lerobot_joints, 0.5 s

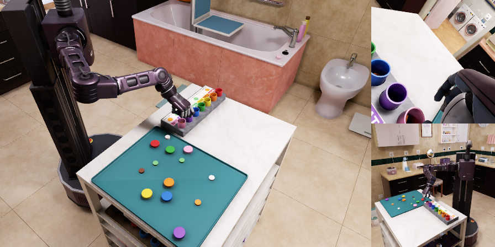R joints 88 77 -96 104 -127 66 -112, 499 -408 92, 0 0 -100, 85 -53 0, 19, tips 14 17 91, 14 61 91, 5 37 62, -8 34 55, -18 33 50. Torso joints 621. Base. Camera 365 -1249 823, 13 73 -67, 99 -16 1
{"j1.pos": 87.8, "j2.pos": 77.2, "j3.pos": -95.6, "j4.pos": 103.8, "j5.pos": -126.7, "j6.pos": 65.6, "j7.pos": -111.7, "grip.pos": 24, "thumb_x.pos": 13.8, "thumb_y.pos": 17.3, "thumb_z.pos": 90.5, "index_x.pos": 13.9, "index_y.pos": 61.1, "index_z.pos": 91.1, "middle_x.pos": 5.3, "middle_y.pos": 36.6, "middle_z.pos": 62.3, "ring_x.pos": -7.9, "ring_y.pos": 33.7, "ring_z.pos": 55.0, "little_x.pos": -17.8, "little_y.pos": 32.8, "little_z.pos": 50.2, "t1.pos": 621.4, "forward.pos": 0.0, "left.pos": 0.0, "turn_left.pos": 0.0}

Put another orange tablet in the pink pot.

{"j1.pos": 89.1, "j2.pos": 75.9, "j3.pos": -93.5, "j4.pos": 91.7, "j5.pos": -120.4, "j6.pos": 62.4, "j7.pos": -124.0, "grip.pos": 24, "thumb_x.pos": 13.7, "thumb_y.pos": 16.7, "thumb_z.pos": 90.5, "index_x.pos": 13.8, "index_y.pos": 61.5, "index_z.pos": 91.0, "middle_x.pos": 5.2, "middle_y.pos": 36.1, "middle_z.pos": 62.8, "ring_x.pos": -8.0, "ring_y.pos": 33.6, "ring_z.pos": 55.0, "little_x.pos": -17.7, "little_y.pos": 32.9, "little_z.pos": 50.3, "t1.pos": 621.4, "forward.pos": 0.0, "left.pos": 0.0, "turn_left.pos": 0.0}
